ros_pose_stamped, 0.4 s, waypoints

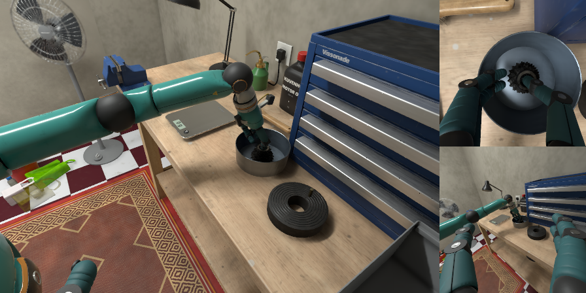R 352 -249 329, 71 70 -7, 69 -71 -11, 126, tips 0 -75 146, 12 74 147, -12 74 147. L 759 123 51, 34 -3 -94, -9 -100 0, 27, tips 0 26 145, 12 -18 147, -12 -19 147. Camera 348 -318 530, 40 65 -64, 84 -54 -1
right_pose: {position: {x: 0.3517, y: -0.2488, z: 0.3287}, orientation: {x: -0.692, y: -0.238, z: -0.616, w: 0.293}}
right_gripper: {position: 0.1261}
right_thumb: {thumb_x: 0.0000, thumb_y: -0.0749, thumb_z: 0.1456}
right_index: {index_x: 0.0115, index_y: 0.0736, index_z: 0.1467}
right_middle: {middle_x: -0.0115, middle_y: 0.0736, middle_z: 0.1467}
left_pose: {position: {x: 0.7589, y: 0.1230, z: 0.0509}, orientation: {x: 0.984, y: -0.044, z: 0.173, w: 0.009}}
left_gripper: {position: 0.0271}
left_thumb: {thumb_x: 0.0000, thumb_y: 0.0255, thumb_z: 0.1454}
left_index: {index_x: 0.0115, index_y: -0.0179, index_z: 0.1465}
left_middle: {middle_x: -0.0115, middle_y: -0.0193, middle_z: 0.1470}

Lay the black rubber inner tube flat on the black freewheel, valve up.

right_pose: {position: {x: 0.3515, y: -0.2488, z: 0.3288}, orientation: {x: -0.692, y: -0.238, z: -0.616, w: 0.293}}
left_pose: {position: {x: 0.7532, y: 0.1155, z: 0.0800}, orientation: {x: 0.984, y: -0.044, z: 0.174, w: 0.010}}
left_gripper: {position: 0.0554}
left_thumb: {thumb_x: 0.0000, thumb_y: 0.0396, thumb_z: 0.1454}
left_index: {index_x: 0.0115, index_y: -0.0351, index_z: 0.1465}
left_middle: {middle_x: -0.0115, middle_y: -0.0348, middle_z: 0.1469}
